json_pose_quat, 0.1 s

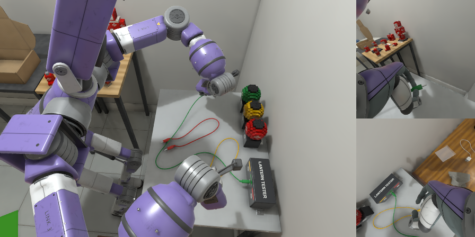R 508 -192 202, 9 73 -68, 29 -67 -68, 9, tips 18 29 106, 18 64 107, 7 43 74, -10 40 66. L 504 262 65, 23 23 -95, 80 -60 4, 2, tips 18 -34 106, 18 -57 108, 6 -45 62, -10 -44 55. Base. Camera 430 -422 823, -6 58 -81, 100 8 -2
{"right": {"position": [0.508, -0.192, 0.202], "rotation": [0.386, -0.909, -0.118, -0.099], "gripper": 0.009, "thumb": [0.018, 0.029, 0.106], "index": [0.018, 0.064, 0.107], "middle": [0.007, 0.043, 0.074], "ring": [-0.010, 0.040, 0.066]}, "left": {"position": [0.504, 0.262, 0.065], "rotation": [0.053, -0.880, -0.445, -0.155], "gripper": 0.002, "thumb": [0.018, -0.034, 0.106], "index": [0.018, -0.057, 0.108], "middle": [0.006, -0.045, 0.062], "ring": [-0.010, -0.044, 0.055]}, "base": [0.000, 0.000, 0.000]}

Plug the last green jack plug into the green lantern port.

{"right": {"position": [0.509, -0.193, 0.202], "gripper": 0.010}, "left": {"position": [0.521, 0.254, 0.067], "rotation": [0.015, -0.928, -0.337, -0.159], "gripper": 0.000, "thumb": [0.019, -0.038, 0.104], "index": [0.020, -0.053, 0.106], "middle": [0.006, -0.045, 0.063]}}
